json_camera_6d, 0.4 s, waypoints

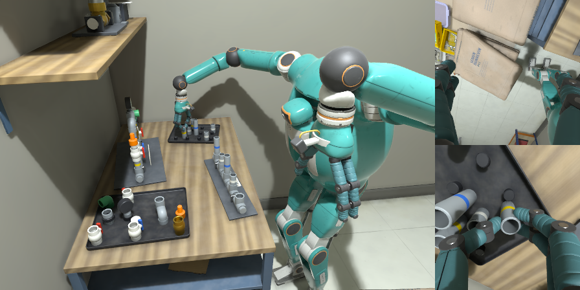R -175 -95 1558, 2 87 49, -62 39 -68, 14, tips 0 -14 144, 12 16 146, -12 17 146. L 205 85 588, 2 87 49, -37 -45 81, 126, tips 0 75 145, 12 -74 147, -12 -74 147. Base. Camera 745, -3 -87 -49
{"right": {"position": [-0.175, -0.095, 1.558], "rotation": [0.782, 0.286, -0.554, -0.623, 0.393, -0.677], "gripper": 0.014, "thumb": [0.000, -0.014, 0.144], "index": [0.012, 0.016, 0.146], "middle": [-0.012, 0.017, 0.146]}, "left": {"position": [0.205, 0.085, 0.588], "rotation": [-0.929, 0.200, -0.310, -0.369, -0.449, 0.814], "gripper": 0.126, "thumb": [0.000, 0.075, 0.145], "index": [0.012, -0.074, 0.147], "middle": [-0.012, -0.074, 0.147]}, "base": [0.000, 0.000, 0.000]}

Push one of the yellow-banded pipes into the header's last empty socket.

{"right": {"position": [-0.175, -0.103, 1.553], "rotation": [0.782, 0.286, -0.554, -0.623, 0.393, -0.677], "gripper": 0.000, "thumb": [0.000, 0.012, 0.129], "index": [0.012, -0.007, 0.135], "middle": [-0.012, -0.007, 0.135]}, "left": {"position": [0.205, 0.085, 0.588], "rotation": [-0.929, 0.200, -0.310, -0.369, -0.449, 0.814], "gripper": 0.126, "thumb": [0.000, 0.075, 0.145], "index": [0.012, -0.074, 0.147], "middle": [-0.012, -0.074, 0.147]}, "base": [0.000, 0.000, 0.000]}
